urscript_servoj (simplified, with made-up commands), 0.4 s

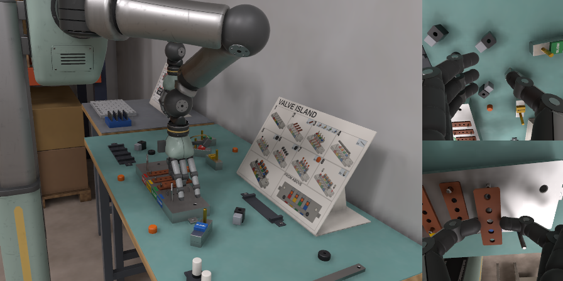R joints 88 45 -126 135 -63 -26 -95, 298 -207 66, 0 0 -100, 0 -100 0, 22, tips 0 -23 129, 23 91 138, 0 16 131, -23 90 138. L joints 101 46 -116 118 -71 -2 -30, 447 228 155, 0 0 -100, 99 -17 0, 35, tips 0 27 145, 23 -26 147, 0 -25 147, -23 -26 147. Torso joints 870. Base. Camera -54 -1141 534, 41 85 -32, 90 -42 4
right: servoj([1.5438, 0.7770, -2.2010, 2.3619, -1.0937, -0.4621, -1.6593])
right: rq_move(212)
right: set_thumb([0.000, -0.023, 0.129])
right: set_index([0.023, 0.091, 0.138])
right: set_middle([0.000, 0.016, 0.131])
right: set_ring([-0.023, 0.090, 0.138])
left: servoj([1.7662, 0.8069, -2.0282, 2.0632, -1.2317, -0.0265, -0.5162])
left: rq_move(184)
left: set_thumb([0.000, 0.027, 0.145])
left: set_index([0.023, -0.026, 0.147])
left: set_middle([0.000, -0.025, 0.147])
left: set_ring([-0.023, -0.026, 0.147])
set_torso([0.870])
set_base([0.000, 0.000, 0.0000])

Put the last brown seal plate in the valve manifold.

right: servoj([1.5427, 0.7706, -2.1984, 2.3585, -1.0942, -0.4599, -1.6550])
right: rq_move(241)
right: set_thumb([0.000, -0.021, 0.128])
right: set_middle([0.000, 0.012, 0.129])
right: set_ring([-0.023, 0.091, 0.138])
left: set_middle([0.000, -0.026, 0.147])
set_base([0.000, 0.000, -0.0001])
